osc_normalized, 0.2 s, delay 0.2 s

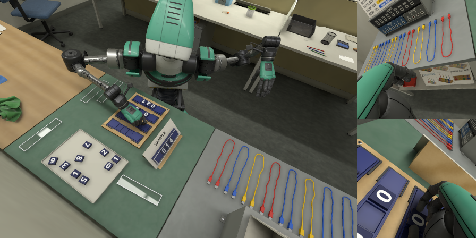R 428 -155 19, 0 5 -100, 49 87 5, 14, tips 17 26 107, 18 66 109, 6 44 63, -10 42 56, -22 42 51. L 300 459 216, 0 0 -100, -100 0 0, 96, tips 15 12 123, 21 -106 124, 4 -106 125, -13 -107 122, -28 -104 102. Base. Camera 973 -14 821, -59 8 -81, 1 100 9

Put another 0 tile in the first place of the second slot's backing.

[0.000, 0.000, 0.000, 0.000, 0.000, 0.000, 0.71, 0.000, -0.049, 0.017, -0.008, 0.064, 0.025, 0.000, 0.000, 0.000, 0.001, -0.006, 0.001, 0.000, 0.000, 0.000, 0.000, 0.000, 0.000, 0.000, 0.000, 0.000, -1.00, 0.000, 0.000, 0.000, 0.000, 0.000, 0.000, 0.000, 0.000, 0.000, 0.000, 0.000, 0.000, 0.000, 0.000, 0.000, 0.000, 0.000, 0.000]
